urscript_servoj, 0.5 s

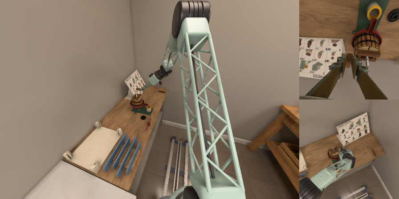R joints 18 44 94 67 42 -117, 986 -84 1063, 48 49 -72, -73 68 -2, 18. Torso joints 155. Base. Head -20 36. Camera 62 180 1601, 76 -28 -58, -34 -94 0
servoj([0.3058, 0.7595, 1.6378, 1.1684, 0.7323, -2.0457])
rq_move(228)
set_torso([0.155])
set_base([0.000, 0.000, 0.0000])
set_head([-0.3514, 0.6206])

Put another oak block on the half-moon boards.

servoj([0.2933, 0.7487, 1.7133, 1.2264, 0.7685, -2.1551])
rq_move(255)
set_base([0.000, 0.000, 0.0001])
